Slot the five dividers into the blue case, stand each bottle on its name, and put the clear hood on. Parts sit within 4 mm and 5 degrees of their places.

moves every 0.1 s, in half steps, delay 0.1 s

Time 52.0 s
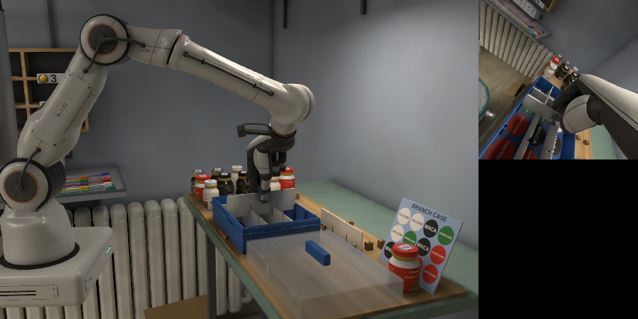C513 R511589533500600508471492595000t521556676i533577678m509578677r486558588l469557580e429493496

hold
hold
hold
R498506498500502500500
R498514498
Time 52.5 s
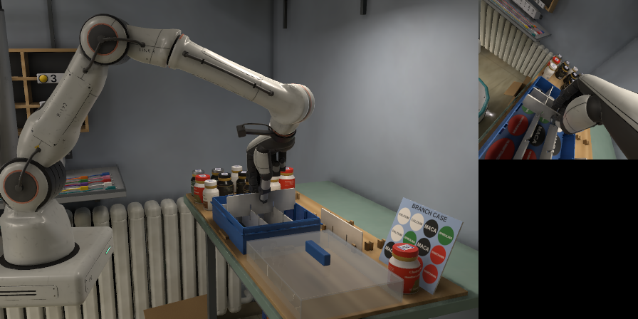C513 R511589533500600508471492595000t521556676i533577678m509578677r486558588l469557580e428493496

R498524500
R498528500
R498530500500500500500
R498526498
R498520498
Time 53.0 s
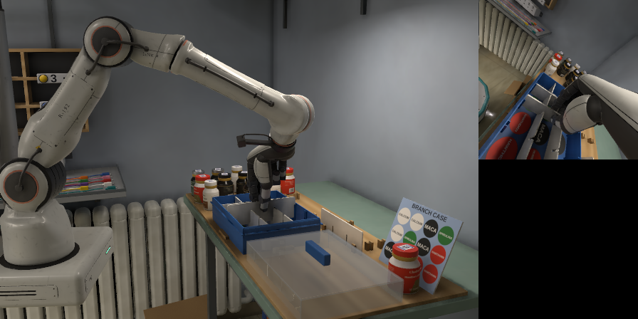C513 R511596533500600508472492596000t521556676i533577678m509578677r486558588l469557580e431494496

R498514498
R498510500
R498506500t501502500i500499500
Rt500501500m500499500
Rt500499500i500501500m500501500
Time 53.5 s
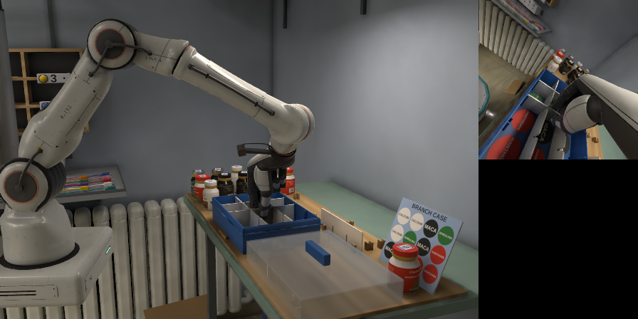C513 R511600533500600508472492596000t521556676i533577678m509578677r486558588l469557580e432495496

Rt500499500i500502500m500502500
Rt500498500i500503500m500503500
Rt500497500i500503500m500503500
Rt500495500i500505500m500504500r500500501l500500501
Rr500500503l500500502
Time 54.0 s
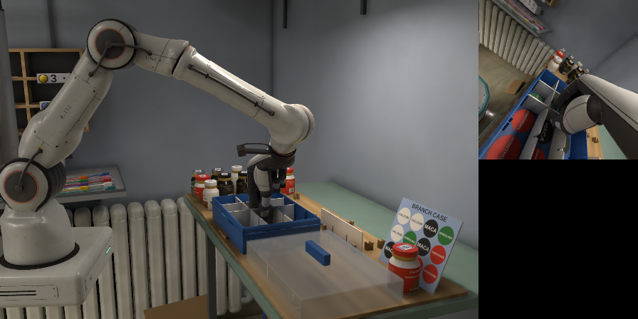C513 R511600533500600508472492596005t521554677i534580678m509581678r486558588l469557580e432495496

Rt500497500l501499503
Rr500500503l501499503
Rr500500503
Rl500500502
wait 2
R498486498
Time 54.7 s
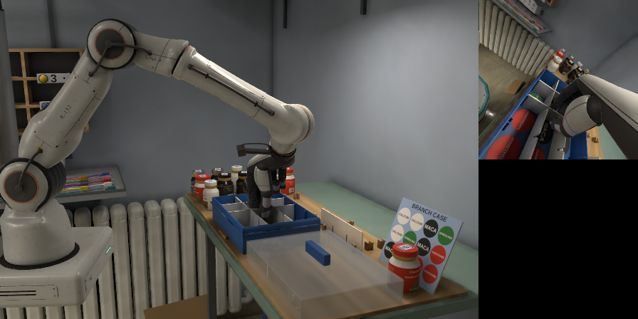C513 R511600533500600508472492596013t521549676i534584678m509584678r486557594l469556585e432495496

R498470498t500498500i500501500m500501500
R504448497500502500500
R511438495500508500500t500499500
R519456490500520502500
R526480487500530502500
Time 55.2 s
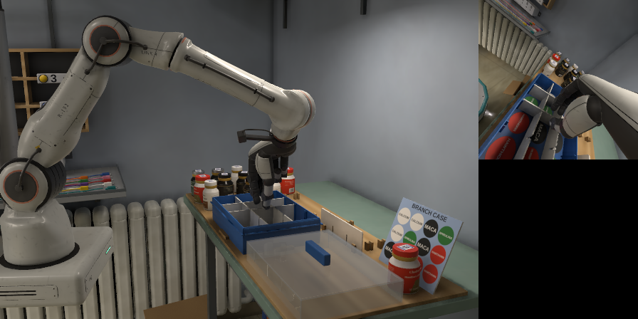C513 R513591532500600508474493596016t521548676i534585678m509585678r486558594l469556585e429493495

R530498484498536502500
R534500482498538500500
R536500482498538500500
R536500482500536500500
R536500482500536500500
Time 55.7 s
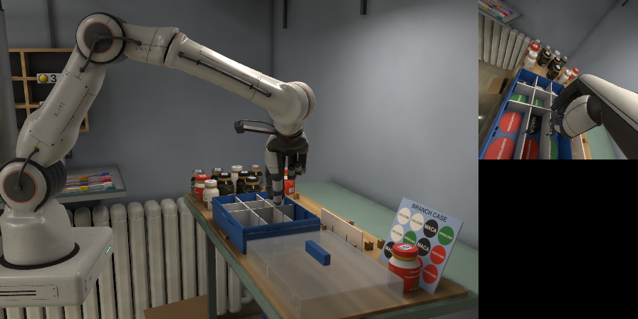C513 R522589528500600506506494600016t521548676i534585678m509585678r486558594l469556585e427492493

R536500482498538498500
R536500482498538498500
R536500482498536500500
R538502483498538500500
R538502483498538498500
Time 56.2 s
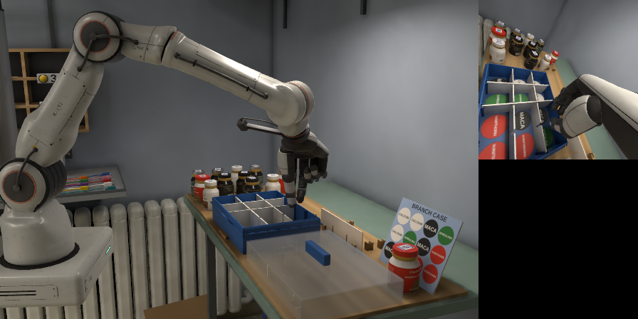C513 R532589524500600505539496592016t521548676i534585678m509585678r486558594l469556585e427492493

R536502482496538498500
R536500482496536500500
R536500484498536500500
R536502484498538498500
R536502484496538498500
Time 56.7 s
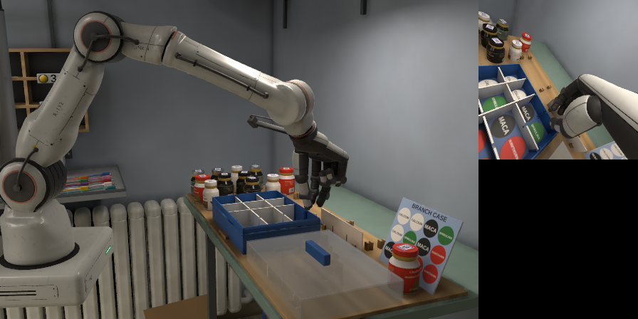C513 R543590519500600503568498573016t521548676i534585678m509585678r486558594l469556585e427492493

R536502484496536500500
R536502482498536500500
R536500482498536500500
R532500486496532498500
R528500489496526498500
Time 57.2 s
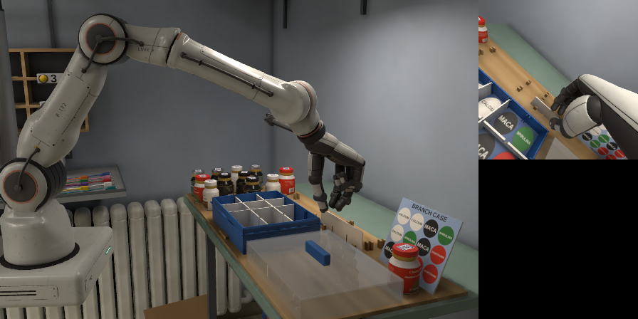C513 R553591515499600501589500545016t521548676i534585678m509585678r486558594l469556585e429493494

R517500492498518498500
R509500495498510500500
R502500498498504500500
R500498500
hold
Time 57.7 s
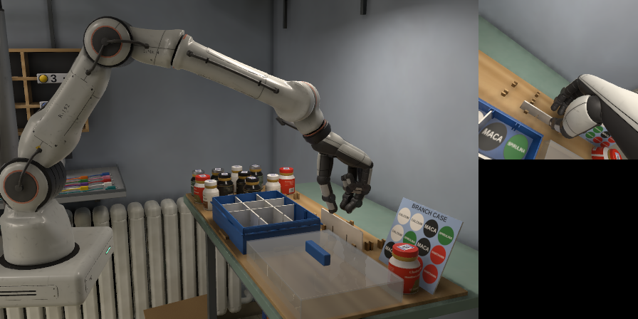C513 R558591513499600500595501531016t521548676i534585678m509585678r486558594l469556585e430494495

hold
hold
R500508498
R500520498
R500536500500502500500
R500542500
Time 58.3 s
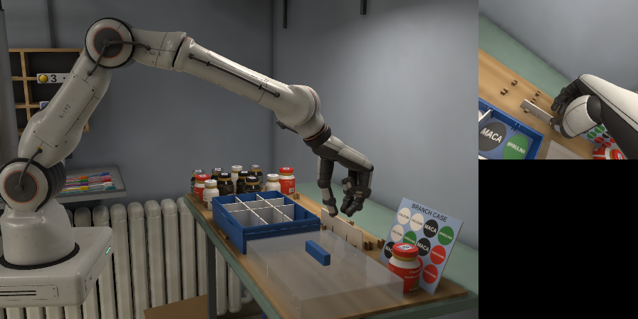C513 R558594513499600499595501531016t521548676i534585678m509585678r486558594l469556585e431494496

R498536500
R498520498500500498500
R498508500
hold
hold
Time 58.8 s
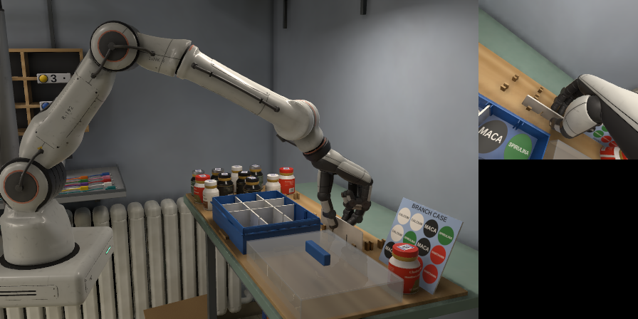C513 R559601513500600500595500531016t521548676i534585678m509585678r486558594l469556585e433496496

Rt500503500i500497500m500498500
Rt500505500i500495500m500495500
Ri500495500
Rt500504500i500494500m500495500
Rt500504500i500494500m500495500
Rt500504500i500494500m500495500
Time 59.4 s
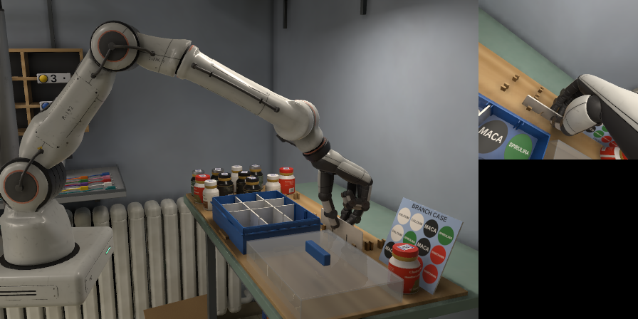C513 R559601513500600500595500531005t521553676i534579678m509580678r486558594l469556585e433496496

R498496498t500504500m500495500
R498486498t500502499i499498499m500500499r500500499l501500499
R498472500r500500497l501500497
R498444500r500500496l501500496
R496422500t501503499r500500496
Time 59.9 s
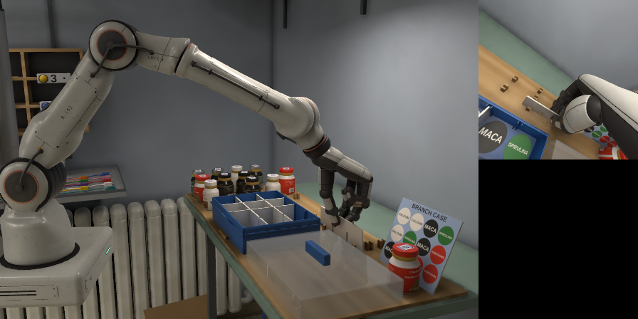C513 R559598513500600500595500531001t521554677i534576678m509577678r486558593l470556584e432495496

R490410499500498500500
R482418500500492500500
R478444501500480500500
R476474501500470500500
R472494500500466500500
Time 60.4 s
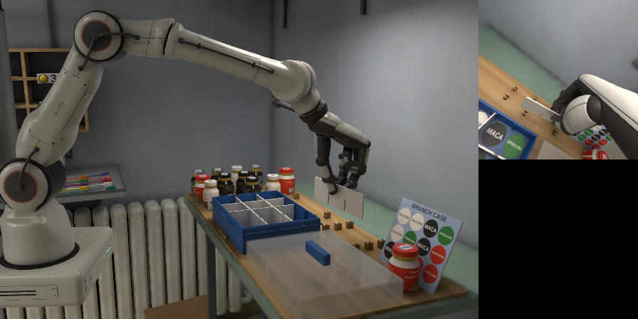C513 R556579513501600499593500538001t521554676i533575678m509577677r486557589l470556581e425491495

R468496502502464500500
R466496502502464498500
R468498502502464498500
R466500502502464500500m499498500r500501499l500501499
R464502501502464500500
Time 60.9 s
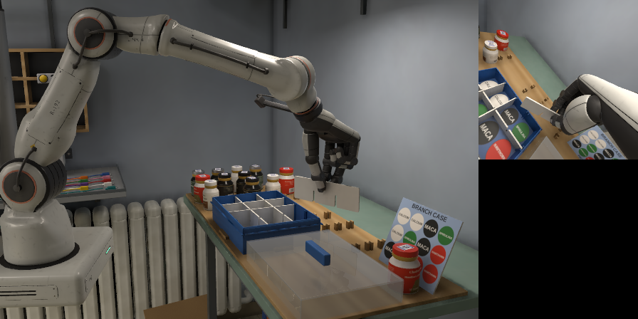C513 R548577514503600500575498566001t521554676i533575678m509577677r486557589l470556581e424490493

R464500501502464500500
R466500502502464500500
R466502502500464500500
R464502501500464500500
R464500501502464500500
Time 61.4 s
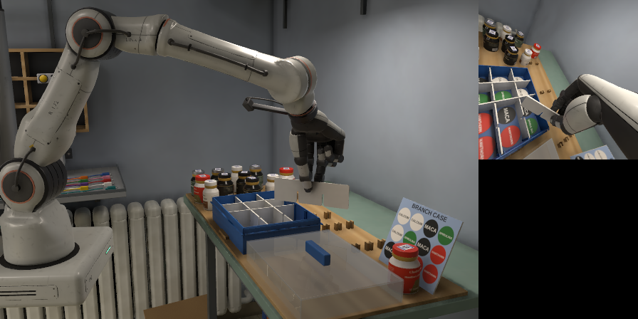C513 R539577515505600501549497587000t521554676i533575678m508577678r486558588l470557580e424490491

R466500502502464500500
R466502502500464500500
R466502502500464500500
R466500502500464502500
R464500501500462502500
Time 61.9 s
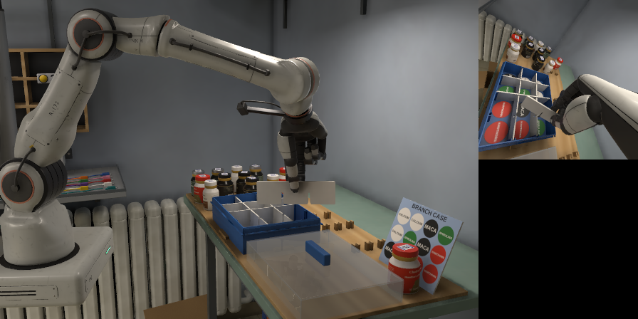C513 R530577516506600503518496598000t521554676i533575678m508577678r486558588l470557580e425491490

R464502501500462500500
R466502502500464500500
R468502502500466502500
R469502502500468502500
R478502501500474502500
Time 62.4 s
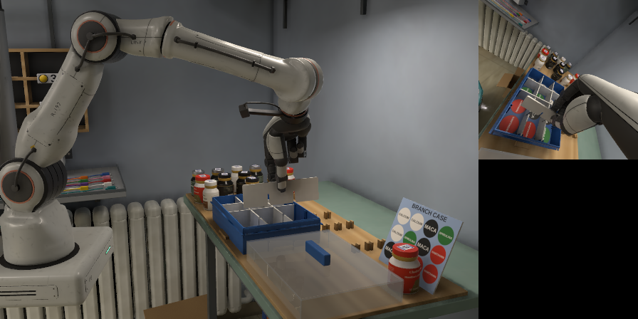C513 R521577516506600505484496599000t521554676i533575678m508577678r486558588l470557580e427492490

R484502502500480502500
R488506500500488502500
R488510500500494502500
Rt500502499
hold
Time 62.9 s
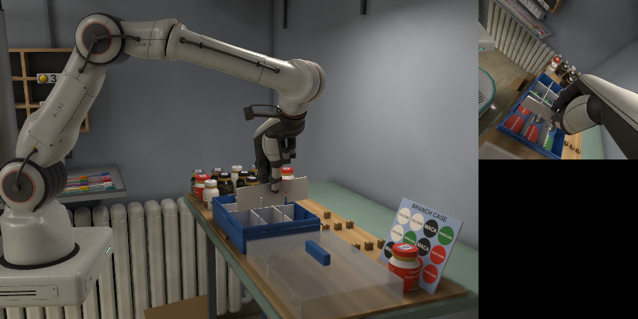C513 R516579517505600506468496595000t521554676i533575678m508577678r486558588l470557580e428493491

hold
hold
hold
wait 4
R496506498506504497500
R494514497511508493500
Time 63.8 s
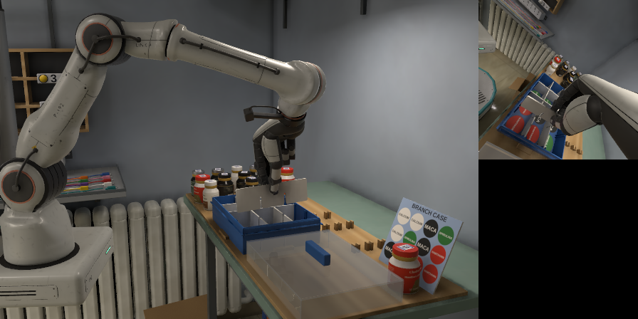C513 R516579517504600506468496595001t521554676i533575678m508577678r486558588l470557580e428493491

R492516499509508495500
R494516503
R495516505
R496514503
R494506499
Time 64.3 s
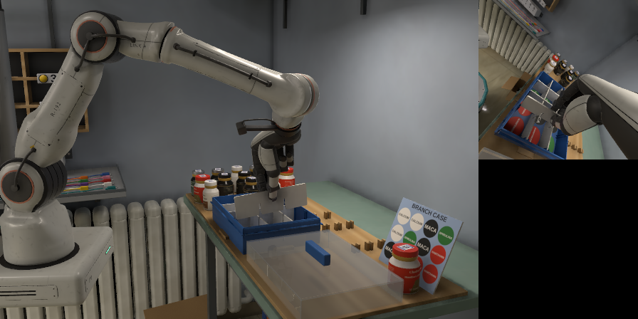C513 R515584518508599511473491596001t521554676i533575678m508577678r486558588l470557580e427492490

R494502497
R498502498500500504500
R502506500497500508500
R504508500497500508500
R504508500497500508500
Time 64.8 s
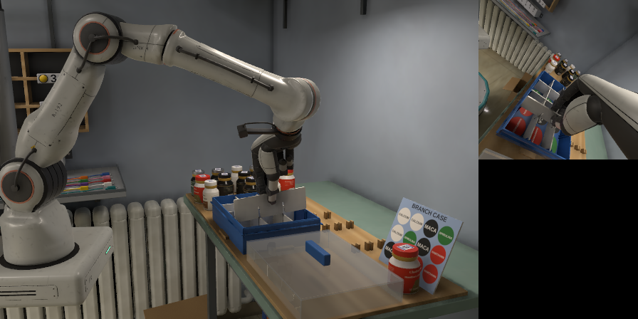C513 R515586518505599510473491596001t521554676i533575678m508577678r486558588l470557580e428493490

R502512500
R502514500
R498510500
R498502500
hold
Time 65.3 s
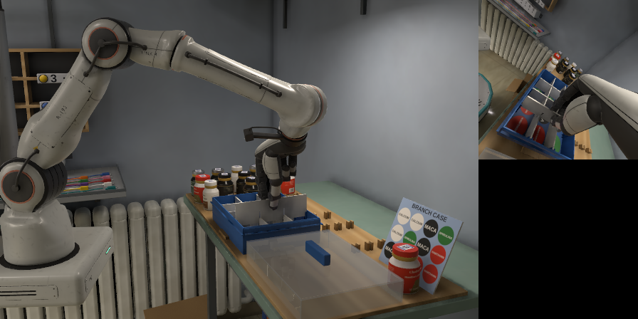C513 R516589518501600509473492596001t521554676i533575678m508577678r486558588l470557580e432495490

hold
hold
R498506500
R498516500
R498526500
R498530498
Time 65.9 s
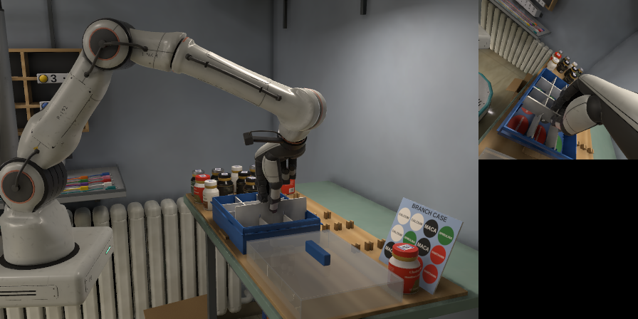C513 R516592518501600509473492596001t521554676i533575678m508577678r486558588l470557580e432495490

R498530498
R498526500
R498520500
R498514500
R498508500
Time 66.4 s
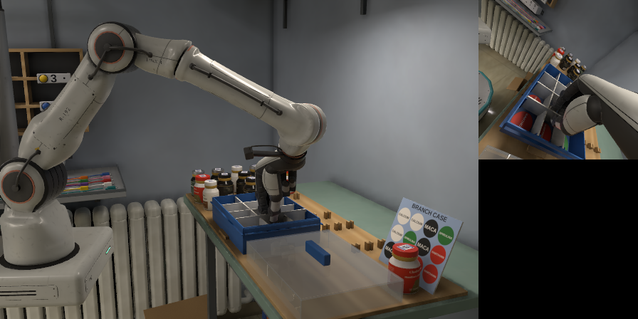C513 R516599518501600509473492596001t521554676i533575678m508577678r486558588l470557580e434497490

R498506500t500502500i500499500
Rt500501500i500499500m500499500
Rt500499500i500501500m500501500
Rt500498500i500502500m500502500
Rt500498500i500503500m500503500
Rt500497500i500503500m500503500
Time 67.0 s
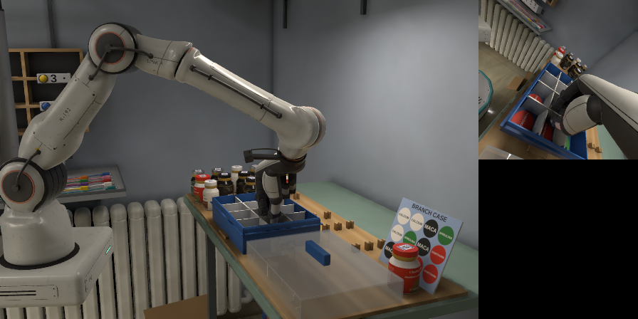C513 R516600518501600509473492596002t520553676i533576678m508577678r486558588l470557580e435497490

Rt501496500i500507500m500506500r500499502l500499502
Rt501498500r500500503l500500502
Rr500500503l501499503
Rr500500503l501500502
Rl500500502
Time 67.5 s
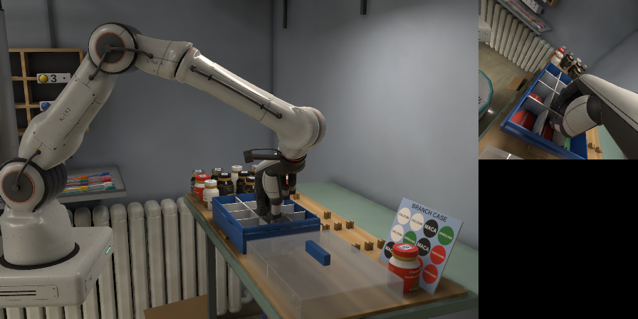C513 R516600518501600509473492596013t521549676i533584678m508584678r486558591l470556583e435497490

Rr500499502l500500502
hold
Rt500499500
hold
R498496498
R498484498
R498468500
R495442505
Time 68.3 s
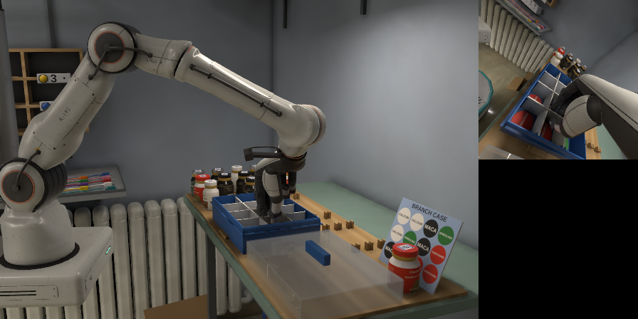C513 R516598518501600509473492596014t521548676i533584678m508584678r486557594l470556585e434497490

R490424513500502500500t500497500i500503500m500503500
R473430539500510502500t500492500i500509500m500509500
R457452569498518502500t500487500i500514500m500513500
R447476588498524502500t500484500i500517500m500516500
R444492592498524502500t500488500
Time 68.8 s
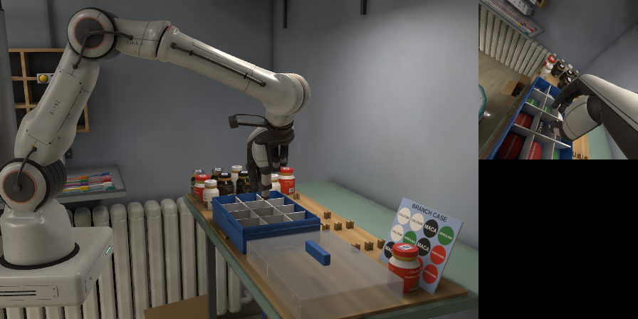C513 R510583529502600507482493598036t521538676i533595678m508595678r486557594l470556585e424490493

R442498593498524502500
R442498593498524500500
R440498591500526500500
R440498591500526500500
R442498594500524500500
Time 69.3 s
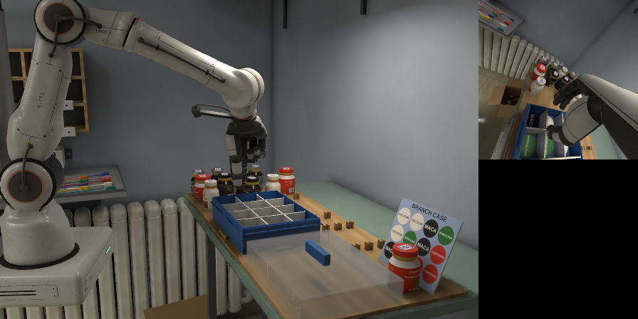C513 R494583554501600503506497600054t521529676i533604678m508604678r486557594l470556585e404482499

R442498594500524500500
R442498595500524500500
R442498594500524500500
R442498594500524500500
R444498592500524500500
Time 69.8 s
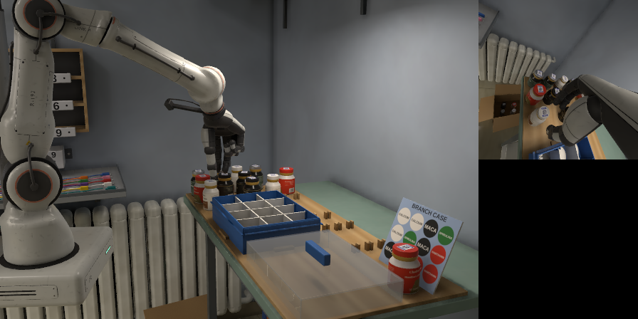C513 R479583579500600500529500596054t521529676i533604678m508604678r486557594l470556585e391480500

R450498580502522500500
R460498565502518500500
R470498547502512500500
R482498528502506500500
R493498511
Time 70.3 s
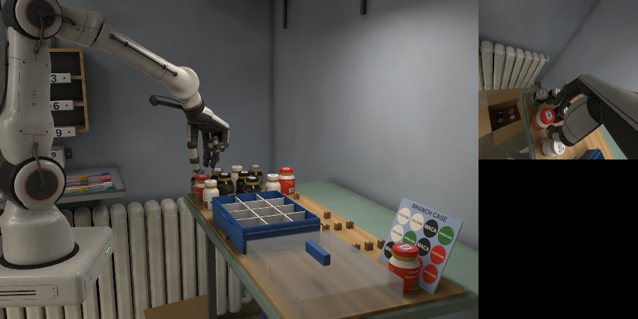C513 R468583597500600499544501590054t521529676i533604678m508604678r486557594l470556585e388479501

hold
hold
hold
R498498498
hold
hold
